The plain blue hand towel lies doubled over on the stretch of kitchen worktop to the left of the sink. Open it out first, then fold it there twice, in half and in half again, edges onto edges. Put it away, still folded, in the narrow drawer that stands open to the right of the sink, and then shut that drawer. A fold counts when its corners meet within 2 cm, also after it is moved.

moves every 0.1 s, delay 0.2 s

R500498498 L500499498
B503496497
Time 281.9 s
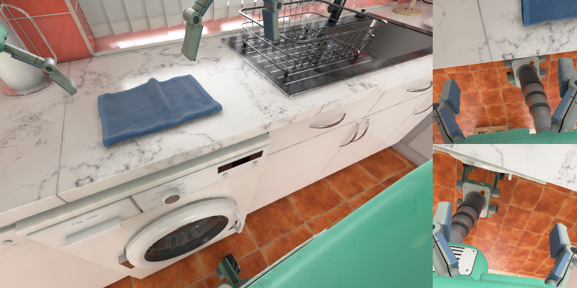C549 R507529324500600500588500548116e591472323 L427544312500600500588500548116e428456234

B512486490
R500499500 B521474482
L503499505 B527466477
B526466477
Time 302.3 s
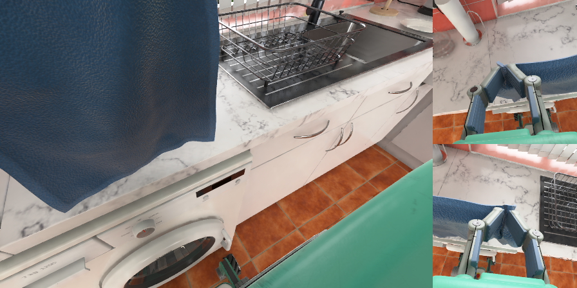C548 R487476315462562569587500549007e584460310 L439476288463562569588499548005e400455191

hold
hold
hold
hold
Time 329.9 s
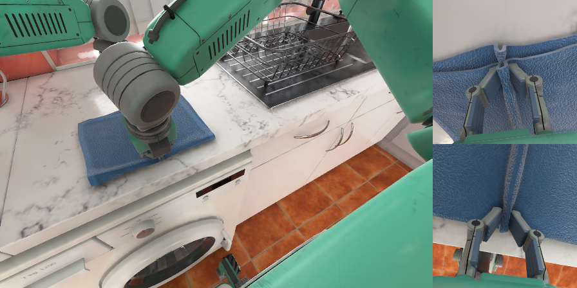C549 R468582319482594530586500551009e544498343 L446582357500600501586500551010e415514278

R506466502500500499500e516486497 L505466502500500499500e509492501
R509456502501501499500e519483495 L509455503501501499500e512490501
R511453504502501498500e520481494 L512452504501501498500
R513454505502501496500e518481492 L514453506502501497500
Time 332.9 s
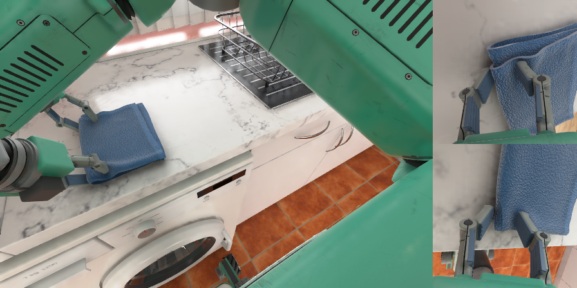C549 R440580303512588545582466545032e502498315 L418580341530594517582466545033e375515253

R503499500
hold
R502498500
R501498500
R501498500500500500506 L501498499500500500506
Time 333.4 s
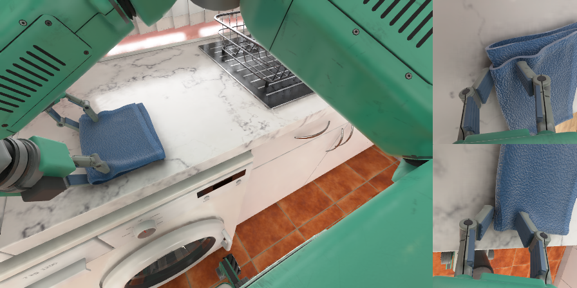C549 R440580303512588545582465545032e503498315 L419580341530594517582466545033e375515253

R500494499 L500494498
R498489497500500501510 L498489497500500501510
R495484495499500503500 L495483496499500503500
R493480494497499505504 L493479494497500505504
R492472495495499509500e511492507 L492472495495500509500
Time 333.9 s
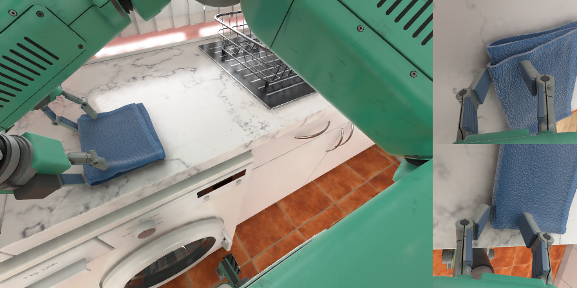C549 R439577302511589545583467545042e503496314 L417577340529594516583467546043e375513252

R494468497494498511504e517491512 L491469494494501511510
R500471502492491505500e520495518 L485471490495503510500
R505478508491482498505e519501521 L477477485497506507513
R507482512491475494500e519506523 L470480481499507505500
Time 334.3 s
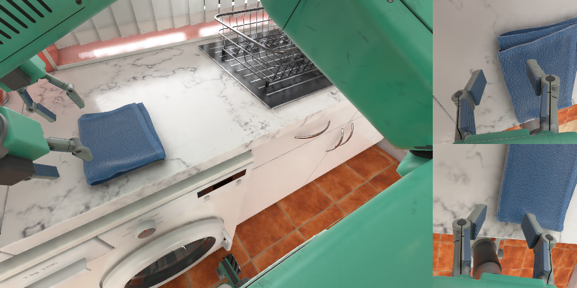C549 R436565301499593537583480552050e509492318 L412566337517598509587481546057e378504252

R508483514491473493505e519508522 L468481479499508505513
R509484516491473492500e518511522 L470481477498509505500
R510485519491473493500e517512521 L472483475498510505508
R511490526492472494500e518514521 L475485470498511505500
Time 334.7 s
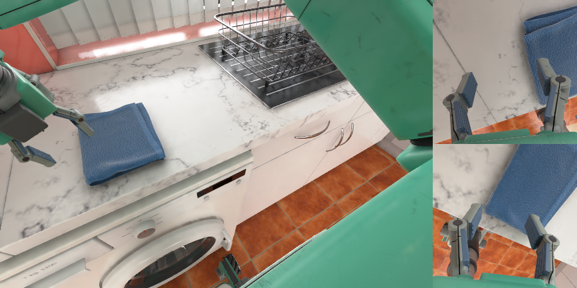C549 R439558307497597524556482581060e518494327 L400558329511599506593488536081e374501243

R512494531494471495500e519515521 L477488466499512504508
R512498535495470496500e519517521 L479488462499513503500
R512499538496470497500e518518519 L480490460499513503508
R512500540496470497500e516518517 L481490460499513503500
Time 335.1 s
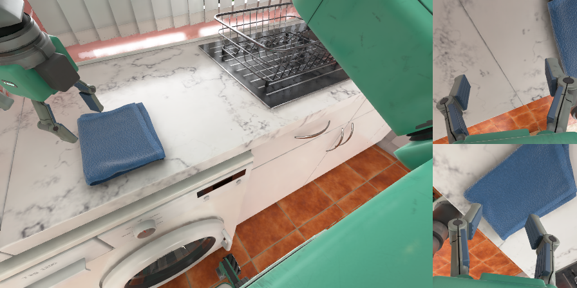C549 R443556319497599513518488598060e526500336 L389554316506600503598494520096e367499231

R512500539496471497500e513518514 L481491460498513503508
R512499539495471497500e510515511 L481490460498513502500
R512500537495471497500e507515509 L482491461499513502504
R510500531497476497500e503512506 L485492468499511502500
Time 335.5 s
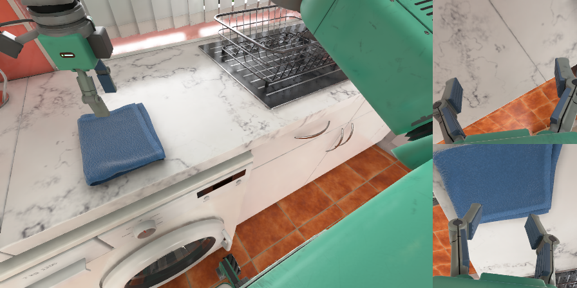C549 R446556333497600506482494598060e532505341 L382551301503600501600497504112e362499219

R508500522498483498500 L490494477499508502500
R505499512499490499500 L495496487
hold
hold
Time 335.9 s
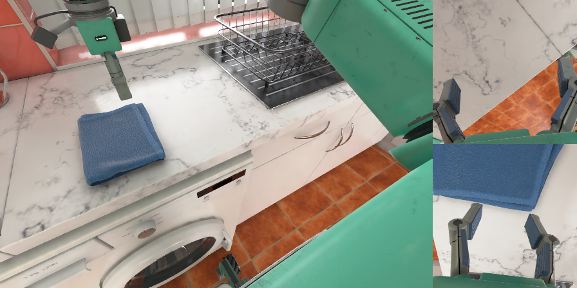C549 R450557346500600499452501588060e535510344 L376549289500600501599500489116e358501206

hold
hold
R502499493501507502500 L509500509500497500493
R502500485501515504500 L518502520500494500482e506498525
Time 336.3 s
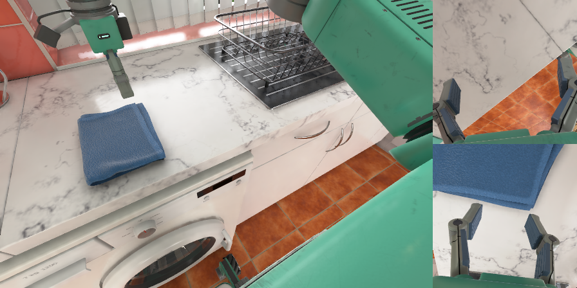C549 R450557346500600500451500587060e535510344 L376548289500600500599500490116e358501206

R503500478502523506500 L527504532500491500500e511495538
R504501474502527506500 L532505538500489500470e515494544
R503500471502529507500 L534506541500488501500e519493546
R503500471501529507500 L534506541500488501486e521496546
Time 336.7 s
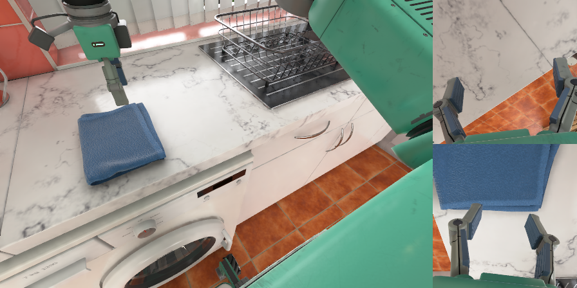C549 R450558339495600503473496596060e538508345 L383550299501600500600499499099e360499214

R503500470501529508500e502492497 L533506541501488500500e523498545
R503501470501529508500e500491496 L533506541501488500487e525500544
R502502471502530507500e496490494 L533506539501488500500e527502543
R501502472502530507500e492488492 L534507539501488500500e529504542
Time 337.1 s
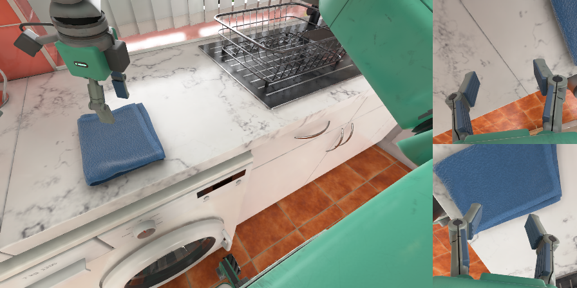C549 R451558327487599509514493599060e540503344 L396553316500600500599500516070e369497233

R499506474501529507500e489490491 L535513535501489500500e529507539
R497510476501529508500e485492490 L536518531501488500500e528509536
R496515478502530507500e480495489 L537522527501488500500e528511534
R494517479502529507500e477497488 L537523525501488500500e528513532
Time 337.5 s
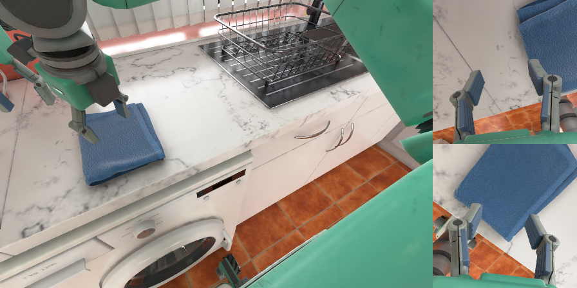C549 R450561315482596520558494581060e536497339 L411559333500600500594500535062e383498253

R495521482501526507500e477501489 L534527521501490500500e526516529
R496525485501522506500e478505491 L528530517501492500500e521518524
R498528491501513503500e483511496 L516531510501495500500e511518517
R499528496500505501500 L506529504e504517510
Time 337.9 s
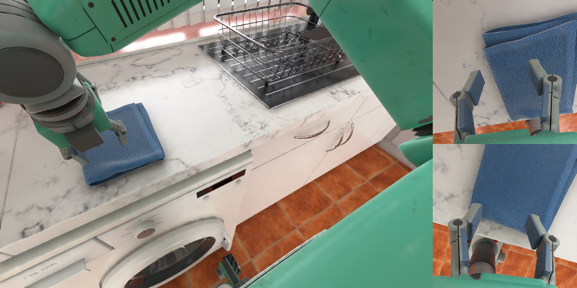C549 R447570308483594529584499554060e526496334 L425570342500600500588500548062e393504264

R500523499 L501523500e500514506
R501516499 L501516499500500500500e500511504
R501507499 L501507498500500500497
hold
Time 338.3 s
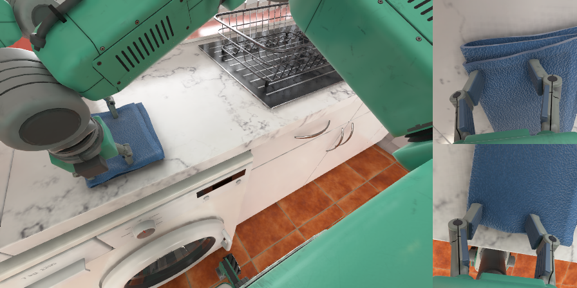C549 R447580307483594530587500550060e523501335 L426580343500600500587500550062e394508266

hold
L500502499500500500496
L500501499500500500509
hold
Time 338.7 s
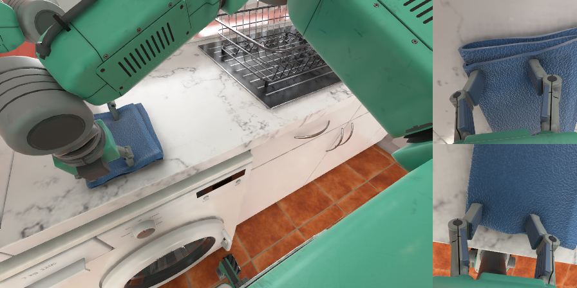C549 R447581307483594530587500550060e522501335 L426581343500600500587500550058e394509267

hold
hold
R501501499500500500490 L500502499500500500490
R501501499500500500490 L500502499500500500490
R502501499500500500490 L500501499499500500490
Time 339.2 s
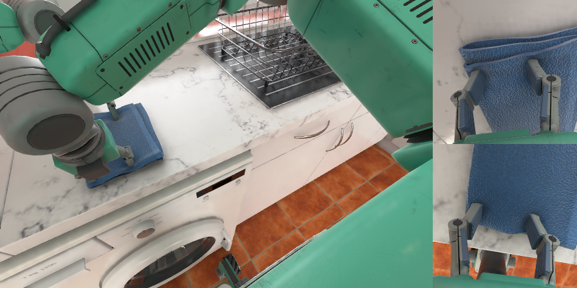C549 R447581307483594530587500550060e522501335 L426581343500600501587499550060e394508267

L500501499499500500490
L500502499500500500490
R501501500500499499490 L500502499500500500490
R501501500500499499490 L500501499500500500490
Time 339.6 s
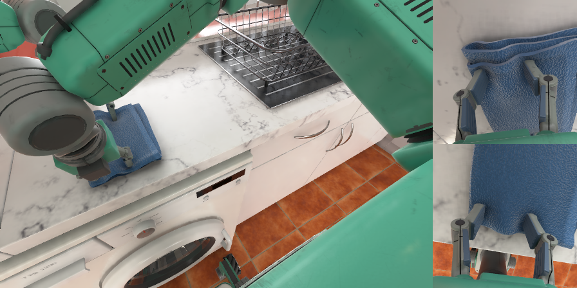C549 R447581307483594530587500550051e522501335 L426581343500600500587500550051e394509267

R501502500500500500490 L500502499500500500490
R501502500499500500490 L500502499500500500490
R501502499499500500490 L499502499499500500490
R501501499500500499490 L499502499499501501490
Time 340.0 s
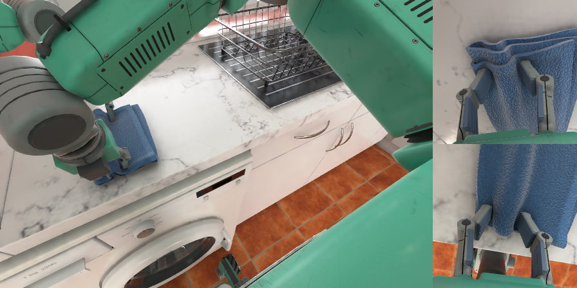C549 R447581307482594530587500550033e523501335 L426581344501600501586499550038e394508267

R501501499500500499490 L500502499500501501490
R501502499500500499490 L500502499500500500490
R501502500500500500490 L500502499500500500490
R502502500500499500490 L499502500500500500490
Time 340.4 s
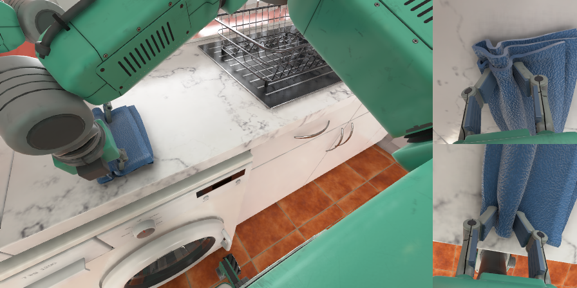C549 R447580307483594530587500550020e522501335 L427581343500600500587500550022e394508267

R502501500500499500491 L499502500500500500490
R504496501500500499491 L501497501500500499491
R507488503501500497491 L505488503501500499491
R513476506502500496500 L512476506502500497491
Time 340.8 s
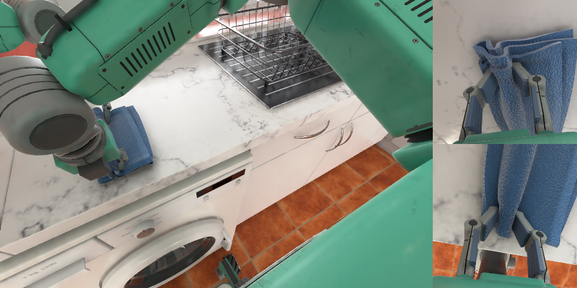C548 R447580307482594530586500550018e523501335 L426581344500600500587499550019e394508267

R520465509502500495500e519483502 L520465510503500496500e510493504
R527461512503500495500e525482504 L526460513503500495500e514494506
R531464515503500494500e528483504 L531463515503500494500e519496509
R529465514503500494500e526483501 L529465515503500494500e519496508
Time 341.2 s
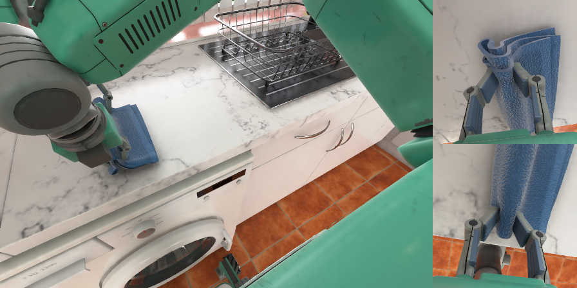C549 R453570310488594532586494550017e531494335 L432571347505600503587494550018e398505268

R523464511503500494500e520483497 L522464511503500494500e515494505
R513470505503500495500e511487496 L513470506503500496500e509495502
R505484501e503494497 L505484501
L500496499501500499500
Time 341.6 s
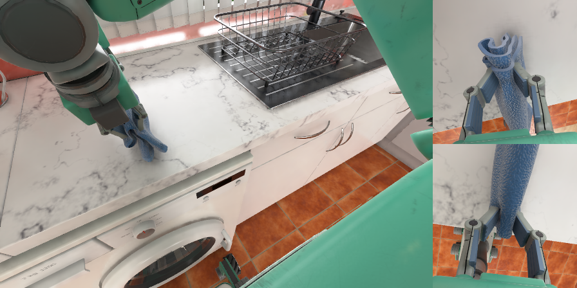C549 R463556316494593536586486550017e539487334 L442556352513599506586486549017e404502269

hold
L499499499
hold
hold
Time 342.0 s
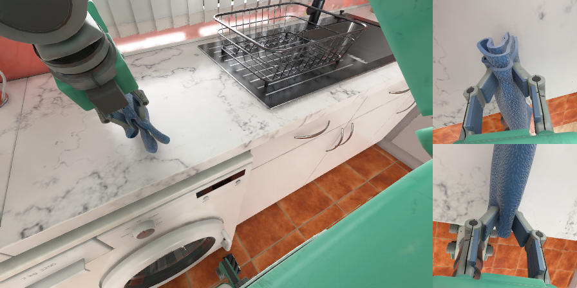C549 R463554316496593537585484550017e539486334 L443555352513599507586485549017e404501269

hold
hold
hold
hold
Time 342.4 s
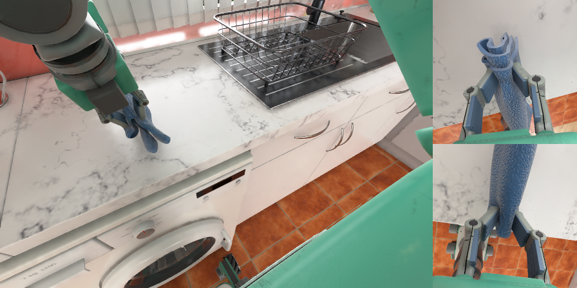C549 R463554316496593537585484550017e539486334 L443554352513599507586485549017e404501269

hold
hold
hold
hold
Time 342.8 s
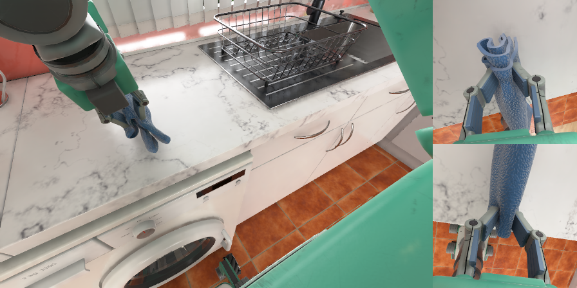C549 R463554316496593537585484550017e539486334 L443555352513599507586485549017e404501269

hold
hold
hold
hold
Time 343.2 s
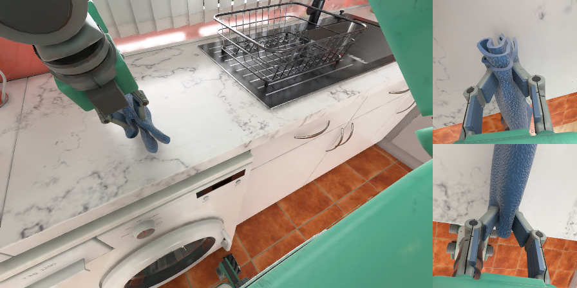C549 R463554316496593537585484550017e539486334 L443554352513599507586485549017e404501269

hold
hold
hold
hold
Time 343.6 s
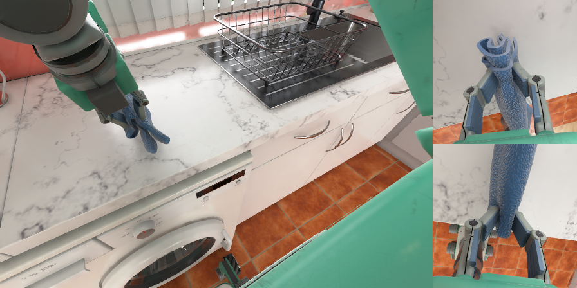C549 R463554316496593537585484550017e539486334 L443555352513599507586485549017e404501269

hold
hold
hold
hold
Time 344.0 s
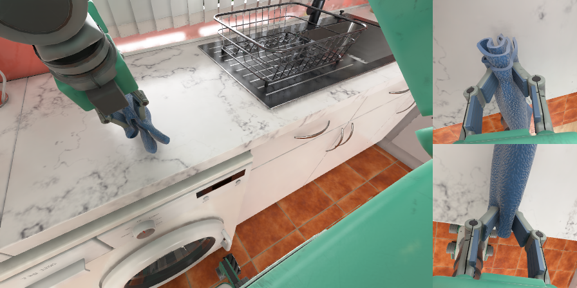C549 R463554316496593537585484550017e539486334 L443555352513599507586485549017e404501269

hold
hold
hold
hold
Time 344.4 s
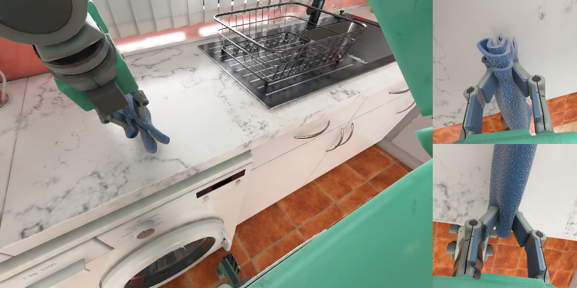C549 R463554316496593537585484550017e539486334 L443555352513599507586485549017e404501269

hold
hold
hold
hold
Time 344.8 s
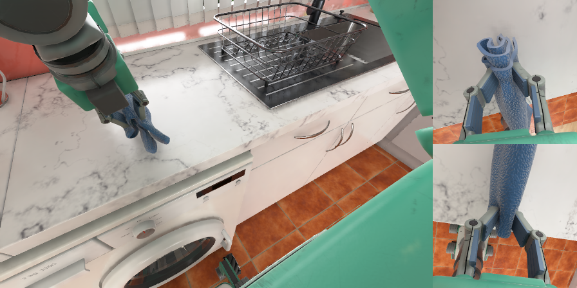C549 R463554316496593537585484550017e539486334 L443555352513599507586485549017e404501269

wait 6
R493508494501500497500 L493508495502500497500
R485518490503500495500 L485518490503500494500
R476523486503500494500e460511488 L476523486503499494500
R473521484503500495500e460513487 L472520484503499494500
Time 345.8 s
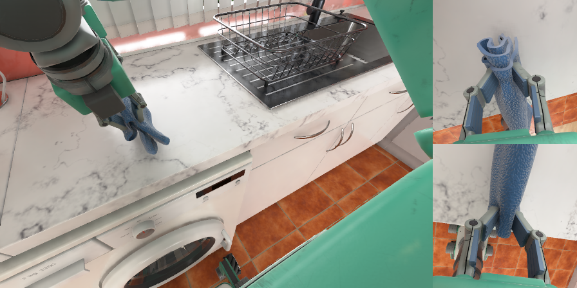C549 R460558315499592538585481549017e533487332 L440558351516598509585482549017e398503267

R473520483502500497500e462515486 L472519483503500496500
R474520483502500498500e465515486 L473520483
R475522484500500500500e470517488 L475522485
R478524486499500503500e476518492 L478523488499500501500
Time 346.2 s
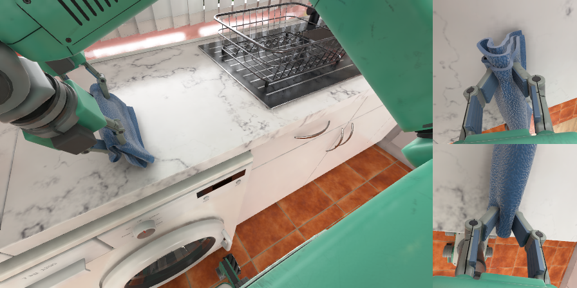C549 R450567309504591541584475548017e518492326 L429567345521597512584475548017e386507260

R484523490497500507500e489517502 L484523491497500505500
R491520494495499510500e500515510 L491520494495500509500
R498514497495499510500 L498514497495500510500
R501509499495500509540 L500508499496500509540
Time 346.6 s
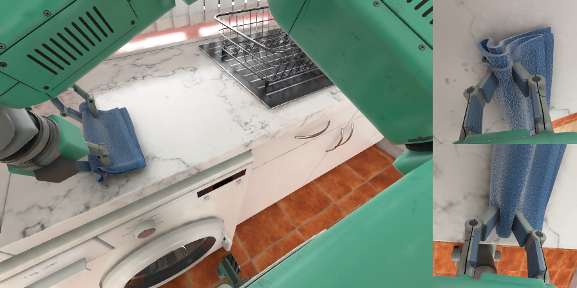C548 R443577305497593538585482549017e513498326 L422577341516598508585482549017e383509259

R501503499496500507540 L500503500497500507540
R501502498497500505540 L500501499497500505540
R500501498498500503540 L500500499498500503540
R500500499499500501530 L500500499499500502531
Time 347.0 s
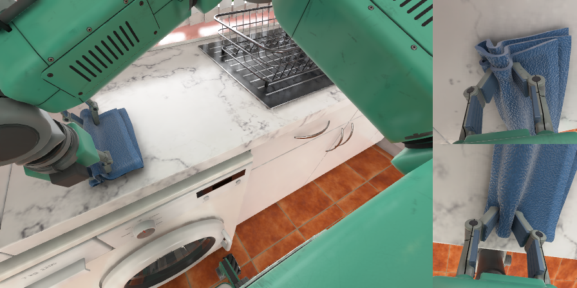C549 R442579304489594533586492550024e515499329 L421580341507600504587492549024e386508261

hold
hold
hold
hold
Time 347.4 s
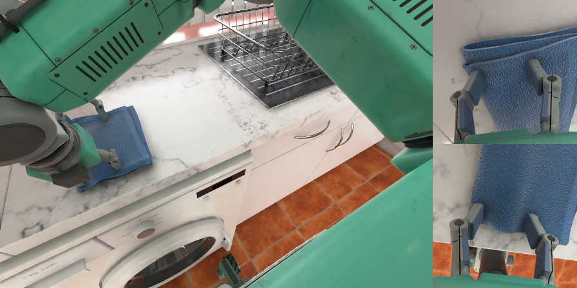C549 R442580304487594532586494550061e516500329 L421580340505600503587495550062e387508262

hold
R500492499499500501500 L501492499
R500484499499500502500 L500484499499500502500
R500473499499500503503e510493503 L500473499498500503503e507492501
R501467500498498503500e513492504 L499467497498500504507e506489500
R501470503497491499500e514495507 L486469490499503503500e495489491
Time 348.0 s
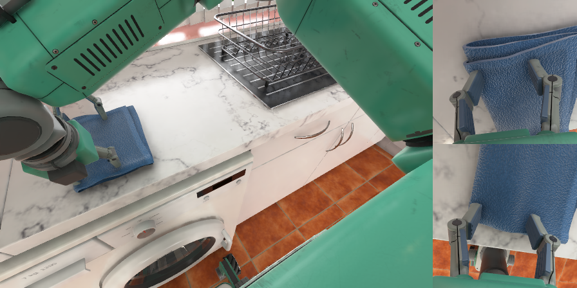C549 R442576304486594531586496550062e518497329 L421576340503600502587497550062e389505261

R502476508497483495497e512500508 L472475483500506501512e483491482
R502480510497477491500e510504509 L462479478500508500500e476494476
R502479511497475490495e509505509 L459478477500508500507e476495474
R502480512497474490500e506506507 L460478475499508500500e477496473
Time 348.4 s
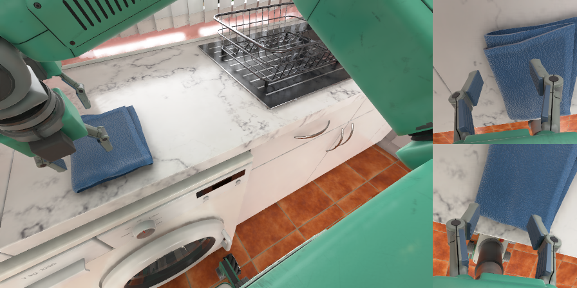C549 R442565306484596525577496564065e523496332 L413565336500600501589500545074e383500254

R503482514497474491500e505507507 L461479473499509500508e478497472
R503486519498472492500e505510508 L466482470500511500500e478497470
R502490523498471493500e505513510 L470484466500512500508e478498467
R501495527497470494500e504517511 L475487461499513501500e478500465
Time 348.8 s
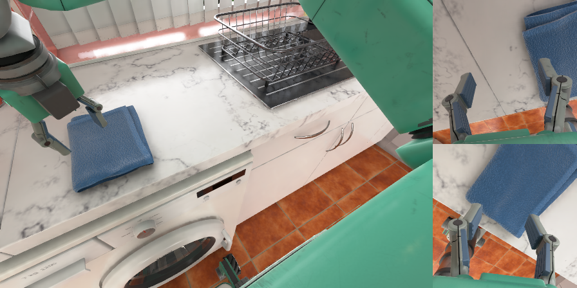C549 R442557312490598516548491587060e527498335 L396557325501600500594499533087e373498241

R500498530497469495500e504517510 L478488459499514501509e479502463
R501501532497468495500e502517508 L480490457500514500500
R501501533497468495500e500516506 L480490457500514500508
R501500533497469495500e496516504 L480490457499514500500
